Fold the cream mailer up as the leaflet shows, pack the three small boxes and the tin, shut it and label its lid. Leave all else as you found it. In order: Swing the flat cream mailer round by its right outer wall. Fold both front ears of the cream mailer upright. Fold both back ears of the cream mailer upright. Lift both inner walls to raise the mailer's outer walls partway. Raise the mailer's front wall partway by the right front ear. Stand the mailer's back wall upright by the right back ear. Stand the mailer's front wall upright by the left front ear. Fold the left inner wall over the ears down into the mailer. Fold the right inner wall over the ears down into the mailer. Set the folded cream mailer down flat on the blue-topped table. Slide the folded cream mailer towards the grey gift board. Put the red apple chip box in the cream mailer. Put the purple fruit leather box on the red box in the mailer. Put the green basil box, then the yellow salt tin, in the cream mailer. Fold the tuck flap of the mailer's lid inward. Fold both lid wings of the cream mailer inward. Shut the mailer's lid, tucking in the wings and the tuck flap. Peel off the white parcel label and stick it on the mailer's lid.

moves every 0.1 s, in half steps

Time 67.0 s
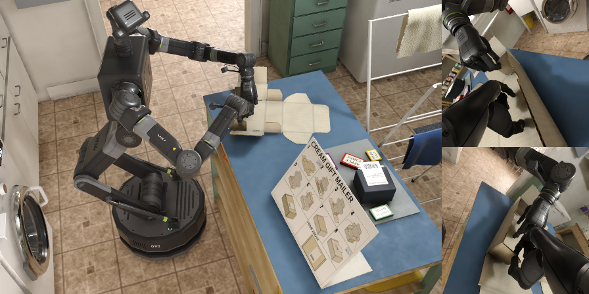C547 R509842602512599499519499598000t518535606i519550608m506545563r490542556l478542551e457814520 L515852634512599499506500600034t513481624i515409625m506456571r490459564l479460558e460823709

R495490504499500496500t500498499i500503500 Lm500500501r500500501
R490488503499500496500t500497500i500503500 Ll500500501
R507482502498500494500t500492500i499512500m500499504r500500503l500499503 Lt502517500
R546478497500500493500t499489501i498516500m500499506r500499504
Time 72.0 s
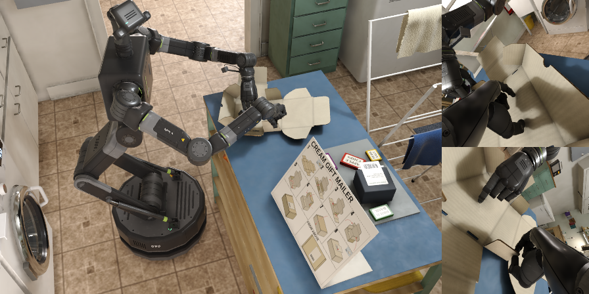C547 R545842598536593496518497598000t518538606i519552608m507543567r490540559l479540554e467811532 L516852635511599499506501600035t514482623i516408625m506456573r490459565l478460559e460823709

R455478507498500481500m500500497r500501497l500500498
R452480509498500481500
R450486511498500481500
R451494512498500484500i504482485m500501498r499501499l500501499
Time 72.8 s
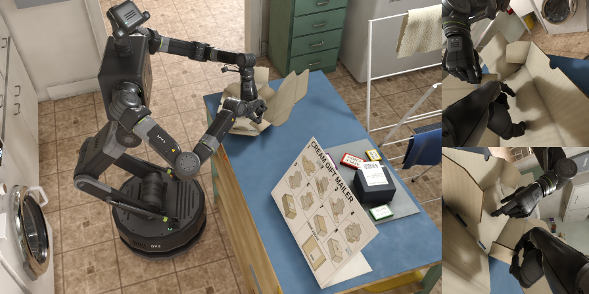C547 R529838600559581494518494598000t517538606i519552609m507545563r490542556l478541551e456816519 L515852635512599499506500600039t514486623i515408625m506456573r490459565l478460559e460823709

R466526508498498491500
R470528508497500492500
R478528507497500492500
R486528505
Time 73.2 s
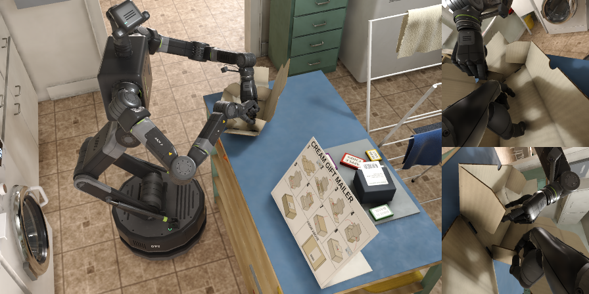C547 R523840601565576494517493598000t516538605i519552609m507545562r490543556l478542551e451820516 L515852635512599499506500600039t513486623i515408625m506456573r490459565l478460559e460823709

R492526503499500498500
hold
hold
hold
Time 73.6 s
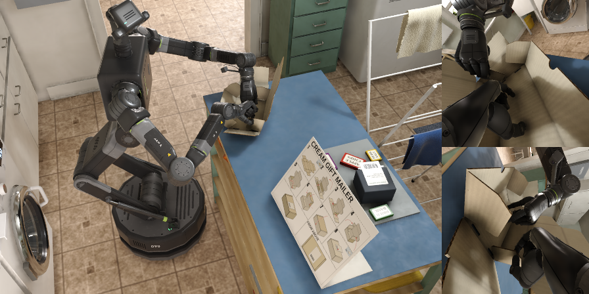C547 R522840601566575494517493598000t516538605i519552608m507545562r490543556l478542551e450821516 L515852635512599499506500600039t513486623i515408625m506456573r490459565l478460559e460823709

R498510501497510510500t504517490
R491504502498520514500
R485506504500516507500
R479510506499506498500
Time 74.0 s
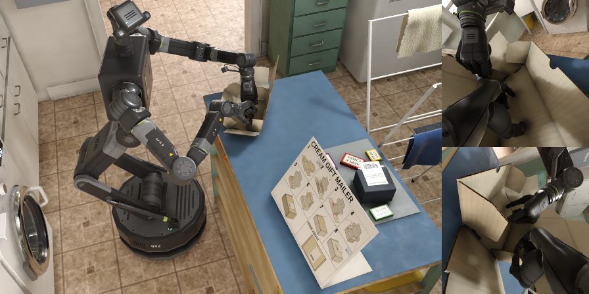C547 R520841601562578488526494596000t516538606i519552609m507545562r490543556l478542551e451822518 L516852635511599499506500600039t514486623i516408625m506456573r490459565l478460559e460823709

R479512506498502494500
R484510505
R491508505499500498500
R495504504
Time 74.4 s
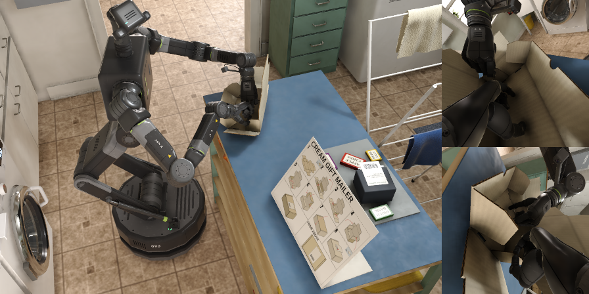C547 R518842602564576488526494596000t517538606i519552609m507545562r490543556l478542551e449824517 L515852635511599499506500600039t514486623i516408625m506456573r490459565l478460559e460823709

hold
Rt504517489i504481483
hold
R500502503 L501526512t501513501i499499500m500500501
R502502503500500503500 L501514512t501515501i499497500r500500501
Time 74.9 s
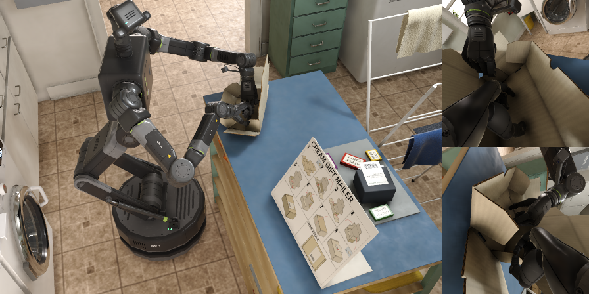C547 R518842602564576488526494596000t517538606i519552609m507545562r490543556l478542551e449824517 L516852635511599499506500600039t514486624i516408625m506456573r490459565l478460559e460823709

R502504503e504492499 L500488510t501509498i499506494m500500502l501500501
R501510502 L499450511t502502491i500512487
R500514500 L495410509496500498500t502490483i501513484
L489394516499500496500t500490485i501511488
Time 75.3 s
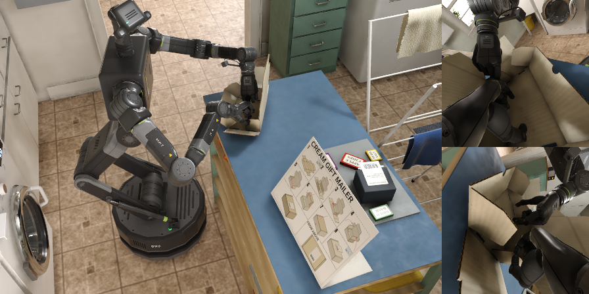C547 R518842602564576488526494596000t517538605i519552608m507545562r490543556l478542551e449823517 L516846637510599499506500600039t516491619i515417617m506456575r490459566l479461560e461819710

L478406530498502494500t500490490i501510494
L466430551497504490500t500495498i500499500
L455460570496504485500t501491498i502509497m500500498r500500499l500500499
L448482583497506482500t500500499i500503499m500501500r500501500l500501500
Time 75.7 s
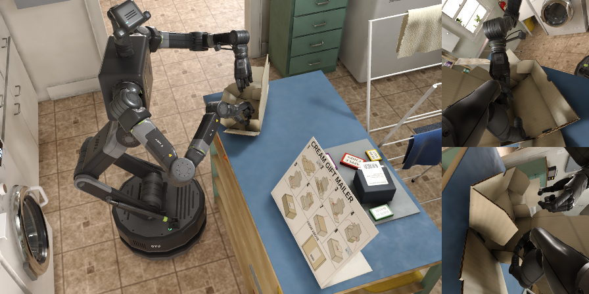C547 R518843602564576488526493596000t517538605i520552608m507545562r490543556l478542551e449823517 L509828646519598497508502600024t516479607i516425609m506456574r490459566l479461559e457815720

L450502576498506484500t500498499i500505499
L461514560497504487500i500500501m500500501r500500501
L475516537500502493500t500498500
Rt503517491 L489510516500502497500t501498500
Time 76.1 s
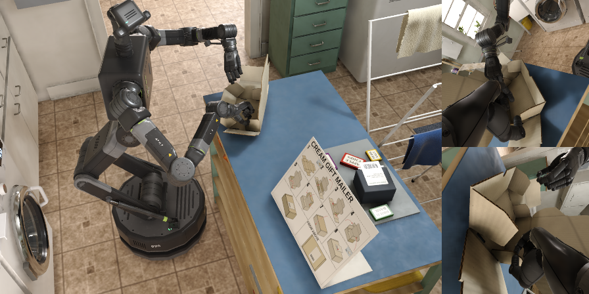C547 R518843603564576488526494596000t517538605i520552608m507545562r490543556l478542551e449823517 L501829659528596495511502599019t516477606i517430608m506457575r490460566l479461560e445817733

Lt501494498i501507497m500500498r500500499l500499499
Lt501499500i500501500m500500499r500500499l500499500
Lr499500500
L502500499m500500501r500500501
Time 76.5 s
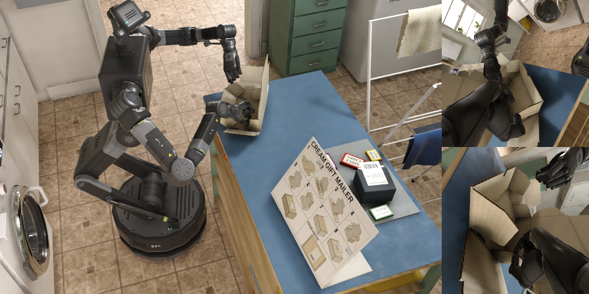C547 R518843602564576488526494596000t517538605i520552608m507545562r490543556l478542551e449823517 L501830660529596495512502599014t517474605i518433607m506456573r490460565l479461559e444817733

hold
L503502498i500499500
L504504499
L504502499
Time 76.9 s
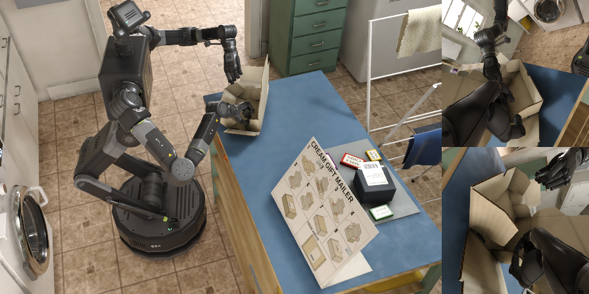C547 R518843602564576488526494596000t517538605i520552608m507545562r490543556l478542551e449823517 L502830660528596495512502599017t517476606i517431608m506456574r490460566l479461560e445817733

hold
hold
L503514500
L504528502t500497500i500503500
L504536502t500498499i500503499r500500499
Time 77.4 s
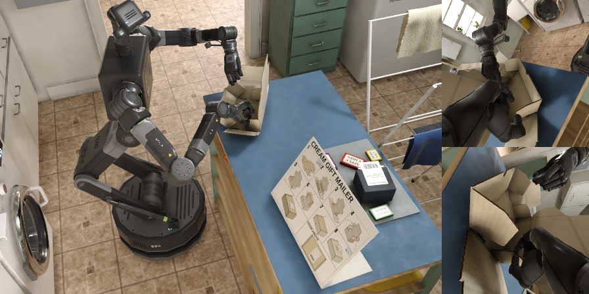C547 R518843602564576488526494596000t517538605i520552608m507545562r490543556l478542551e449823517 L502833660528596495512502599016t517475606i517431608m506456574r490460566l479461560e444818733

L501534502t500493498i501507497m500500498r500500497l500500498
L500526500t500497500i500504500m500500501r500500499l500501500
L500518500m500500501r500500501
Lt500501501i500499501m500500501
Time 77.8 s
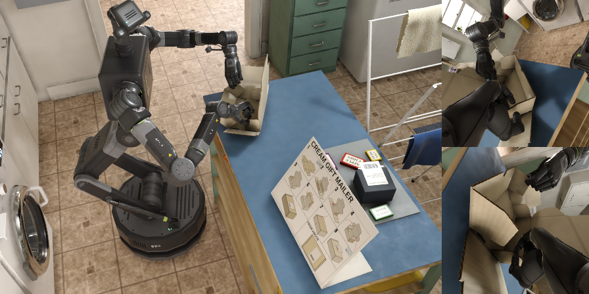C547 R518843602564576488526494596000t517538605i520552608m507545562r490543556l478542551e449823517 L502838660528596495512502599009t518470605i518436607m506457574r490460565l478461559e442820733

Lt500495498i501506497m500500498r500500499l501499499
Lt500500501i500501500m500499500r499500500l500499500
Lt500497501i500504501m500500501r500500501
Lt500498501i500503502r500500501l500500501
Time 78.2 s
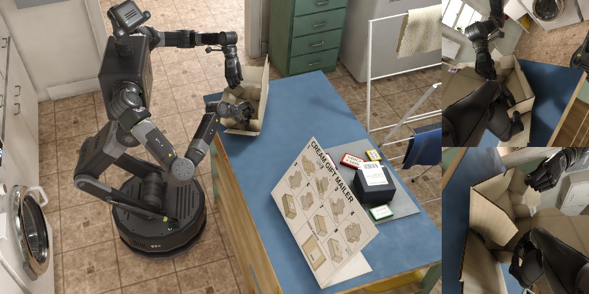C547 R518843602564576488526494596000t517538605i520552608m507545562r490543556l478542551e449823517 L502839660528596495512502599007t517469606i518438607m506456574r490460566l478461559e442820733

Lt500496500
Rt504517492i504481483 Li501505500
Lt500497500i501505500
Li501505500
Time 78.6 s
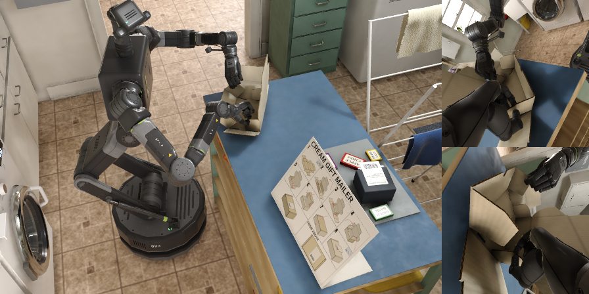C547 R518843602564576488526494596000t517538605i519551608m507545562r490543556l478542551e449823517 L502839660528596495512502599001t518465606i519443608m506457575r490460566l479461560e442820733

Lt500498500i500505500
Lt500497500i500504500
Lt500497500
Lt500497498i501505497m500500499r500500499l500500499
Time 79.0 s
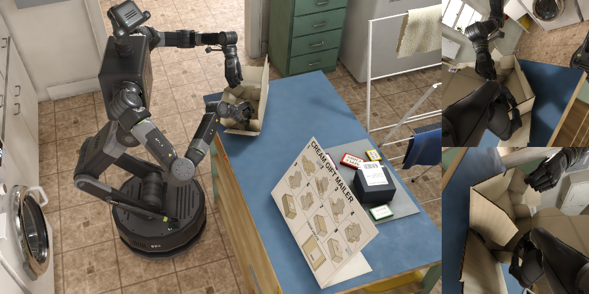C547 R518843603564576488526494596000t518538606i519551608m507545562r490543556l478542551e449823517 L502839660528596495512502599000t518463607i519447609m506457575r490460566l479461560e442820733

Lt501490493i502511492m500500497r500500497l500500497
Lt502483488i504517486l501500497
L503502498t503483488i504517486m500500497r500500497
L509506498500500503500t502482488i503519486m500500497r500500497l501499498
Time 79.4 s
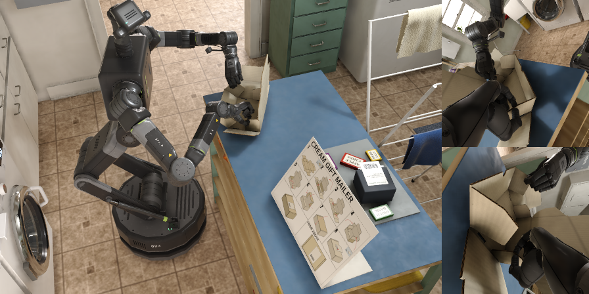C547 R518843602564576488526494596000t518538606i519551608m507545562r490543556l478542551e449823517 L503839660528596494512502599000t518462605i519448608m506457571r490460563l479461557e442821733

L519506495499500506500i504519486m500500497l501500498
L530506492502500509500m500500497r500500497l500500498
L537508489504500512500m500500497r500500497l500500498
L541512488504500512500
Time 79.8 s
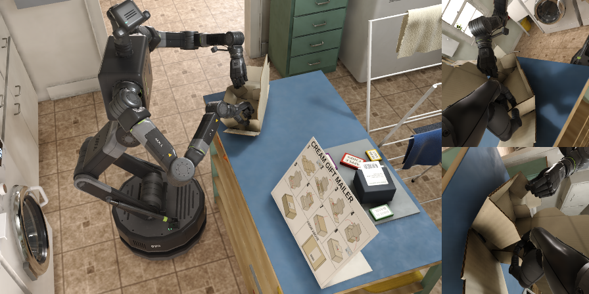C547 R518843602564576488526494596000t518538606i519551608m507545562r490543556l478542551e449823517 L508839659522597495512502599000t517462606i519448608m506457567r490460560l479460554e447820729

L540514490503500510500m500500497r500499497l500499498
L537516492503500510500
L532516493505500509500m500500497l500499498
L527516492503500508500
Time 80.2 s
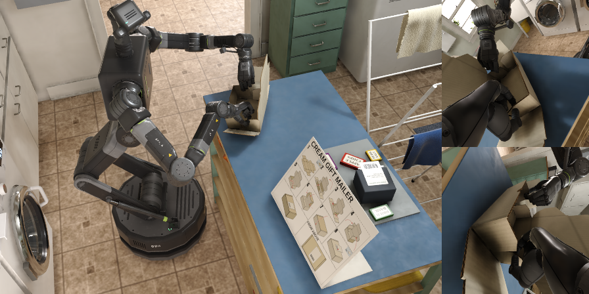C547 R518843602564576488526494596000t518538606i519551608m507545562r490543556l478542551e449823517 L514842657515599497512502599000t517462606i519448608m506457565r490459557l479459552e453819723

L522514493502500506500m500499498r500499499l500499499
L516512495
L512508499501498502500
L506506498t503481488m500499500r499499499
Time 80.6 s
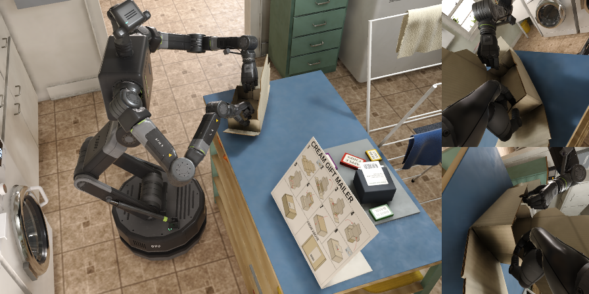C547 R518843602564576488526494596000t518538606i519551608m507545562r490543556l478542551e449823517 L517844656512599497511501599000t517462606i519448608m506456563r490458557l478458551e456818719

hold
hold
hold
R508508497500496503500 L500502497500496500500
R515506493500492503500 L499502496500492500500
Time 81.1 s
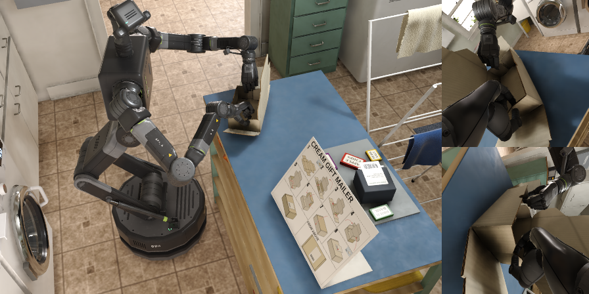C547 R518843602564576488525494596000t518538606i519551608m507545562r490543556l478542551e449823517 L517844656512599497511501599000t517462606i519448608m506455563r490458556l478458551e456819719

R523506490498488501500 L498502494500488500500
R525506491498486501500 L497504492502486499500
R525506491498484501500 L494504489502484499500
R525506491500484500500 L494504489500484500500
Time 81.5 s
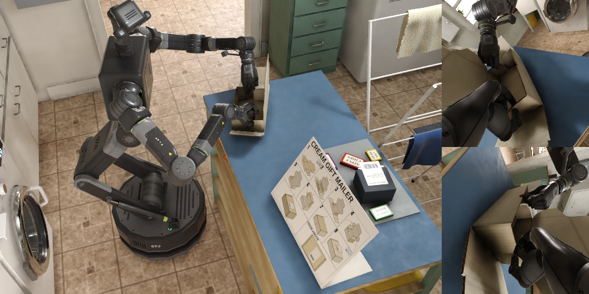C547 R523843601564576493517494598000t518537606i520551608m507545562r490543556l478542551e450819515 L517843655513599499502501600000t517462606i519448608m506455563r490458556l478458551e455819720

R527506492500484500500 L494504489501484502500
R525506493501486502500 L494506489501486502500
R522508493500488503500 L494504489500488500500
R518508494498490501500 L494506492500488500500
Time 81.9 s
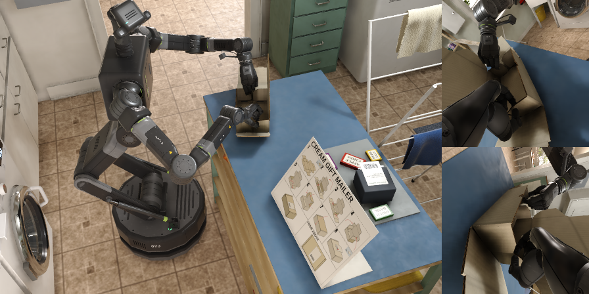C547 R528843600564576501505494600000t518537606i520551608m507545562r490543556l478542551e452816514 L516843652512599500491501600000t517462606i519448608m506455563r490458556l478458551e454820721

R510508497
R504508499500498500500
hold
hold
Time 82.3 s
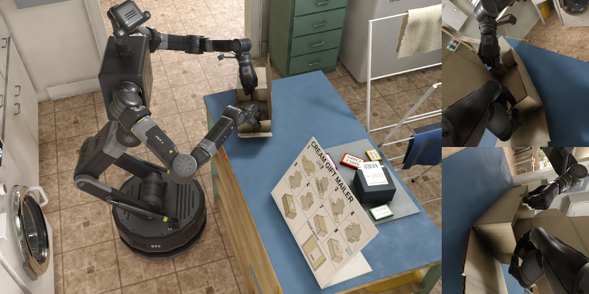C547 R529843600565576503503494600000t518537606i520551607m507545562r490543556l478542551e452815514 L516843652512599500487502599000t517462606i519448608m506455563r490458556l478458551e453821721

R502508499499500498500
R504508499496504488500 L501508502
R504506499491508475500 L504510502
R503506500487506467500 L506510501
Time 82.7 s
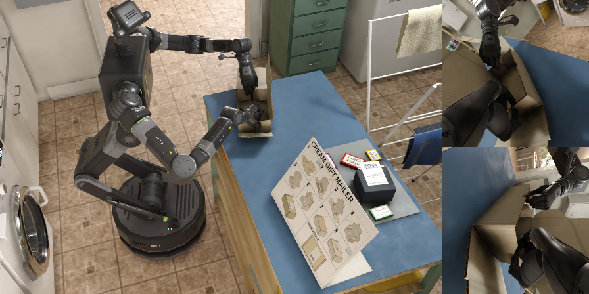C547 R530843600571570499505497600000t518537606i520551607m507545562r490543556l478542551e451817514 L517844652512599500487502599000t517462606i519448608m506455563r490458556l478458551e453821721

R501504502486504463500 L506510501
R500504500486504463500
R500506500486504465500t504518490
R500506500491502472500
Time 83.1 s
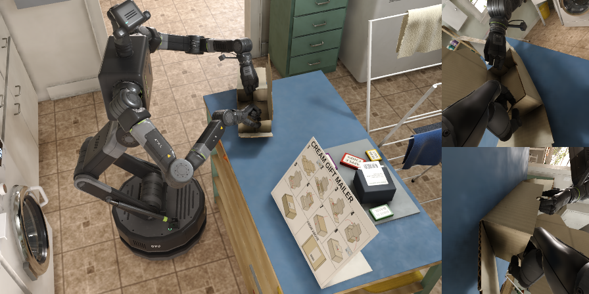C547 R530843600586550491507505600000t518537607i520551607m507545562r490543556l478542551e447824515 L517844652512599500488502599000t517462606i519448608m506455563r490458556l478458551e454821720

R502506499496502475500
R502506499500502477500
R500506497500500480500t504518489i504483485
R500506497499500486500
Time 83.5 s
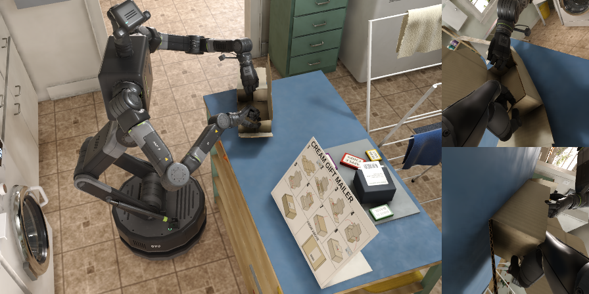C547 R530842600592537490508505600000t518537607i520551607m507545562r490543556l478542551e442829516 L517844652512599500488502599000t517462606i519448608m506455563r490458556l478458551e454821720

hold
hold
hold
R502506499500500493500
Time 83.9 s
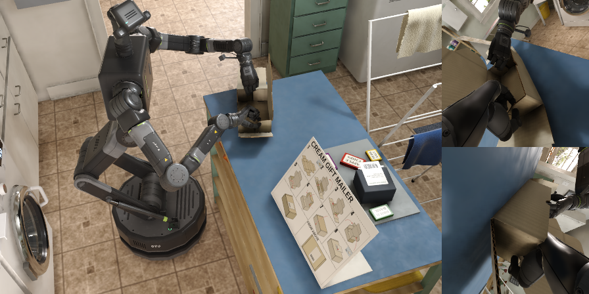C547 R530842600594534491508505600000t518537607i520551607m507545562r490543556l478542551e442830516 L517844652512599500488502599000t517462606i519448608m506455563r490458556l478458551e454821720

R503506498500500490500
hold
hold
R500510497501502494500
